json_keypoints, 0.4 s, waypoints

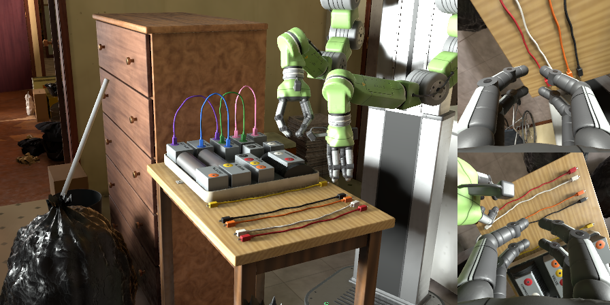R 478 -77 240, 21 22 -95, 72 -69 0, 13, tips 19 -14 147, 18 15 146, -18 15 147, -18 -15 147. L 435 57 132, -5 6 -100, -72 -69 -1, 16, tips 19 16 147, 18 -16 147, -18 -16 147, -18 16 146. Base. Camera 1618 747 636, -69 -65 -31, -69 72 0
{"right": {"points": [452.6, -103.6, 354.1, 465.7, -65.3, 239.9, 489.8, -88.6, 239.8], "thumb": [18.8, -14.5, 146.9], "index": [18.4, 15.0, 146.4], "middle": [-18.4, 14.9, 146.7], "ring": [-18.4, -14.6, 146.7]}, "left": {"points": [440.6, 49.6, 251.1, 421.6, 45.0, 131.4, 447.5, 69.6, 131.7], "thumb": [18.7, 15.8, 146.9], "index": [18.4, -15.9, 146.9], "middle": [-18.4, -16.0, 146.7], "ring": [-18.4, 15.7, 146.3]}, "base": [0.0, 0.0, 0.000]}

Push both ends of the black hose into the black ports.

{"right": {"points": [522.6, -170.1, 342.6, 513.4, -136.6, 226.5, 546.0, -144.7, 226.5], "index": [18.4, 15.5, 146.8], "middle": [-18.4, 14.4, 147.1], "ring": [-18.4, -14.4, 146.7]}, "left": {"points": [363.0, -11.5, 191.6, 315.5, -9.8, 80.0, 330.0, 22.4, 79.9], "thumb": [18.7, 15.7, 146.8], "index": [18.4, -15.6, 146.8], "middle": [-18.4, -15.8, 146.2], "ring": [-18.4, 15.8, 146.3]}, "base": [0.0, 0.1, 0.001]}
